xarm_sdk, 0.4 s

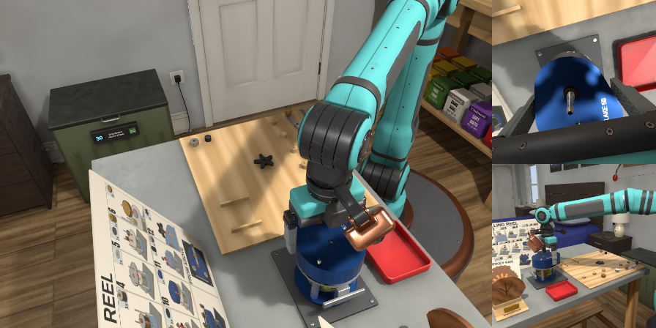R 505 351 961, -2 0 -100, -100 1 2, 108. Camera 750 708 1510, -22 -71 -66, -94 34 -4
arm.set_servo_cartesian([504.8, 350.6, 961.1, 179.1, -0.2, -90.4])
arm.set_gripper_position(833)

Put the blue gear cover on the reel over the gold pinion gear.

arm.set_servo_cartesian([504.8, 351.4, 955.8, 179.1, -0.1, -90.5])
arm.set_gripper_position(772)
